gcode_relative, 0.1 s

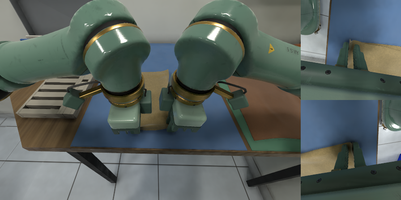R 470 -53 16, 4 12 -99, -100 1 -3, 13. L 465 40 16, 4 -3 -100, 100 0 4, 12. Base. Head 0 49. Camera 305 0 297, 66 0 -75, 0 -100 0

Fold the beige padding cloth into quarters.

T1 G91 G1 X0.0 Y0.0 Z0.0 A0.0 B0.0 C0.0 S13.6
T2 G91 G1 X0.0 Y0.0 Z0.0 A0.0 B0.0 C0.0 S12.6
